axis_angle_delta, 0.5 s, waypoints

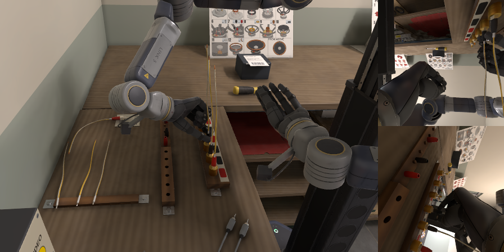R 317 -41 65, -72 32 -62, -41 -91 0, 2, tips 15 34 125, 16 58 126, 7 43 74, -10 41 66, -22 39 59. L 201 -12 196, 34 -82 46, 48 57 66, 0, tips 15 -41 123, 22 -51 126, 4 -50 125, -12 -51 122, -27 -53 109. Base. Camera 466 542 493, -14 -82 -56, -99 15 3

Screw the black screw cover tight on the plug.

right position: -0.2 -0.2 -0.2; rotation: 0.00 0.00 -1.00 42.6; gripper: 0.0; thumb: 0.1 1.0 -0.3; index: 0.2 -1.1 -0.3; middle: 0.0 0.0 -0.3; ring: 0.0 0.0 -0.3; little: 0.1 0.0 -0.3
left position: 0.0 -0.1 0.0; rotation: 0.43 -0.90 -0.10 0.8; thumb: 0.1 -0.3 0.0; index: -0.1 0.3 -0.1; middle: -0.1 0.1 0.0; ring: 0.0 0.0 0.0; little: 0.0 0.0 0.0
base: 0.0 0.0 0.0
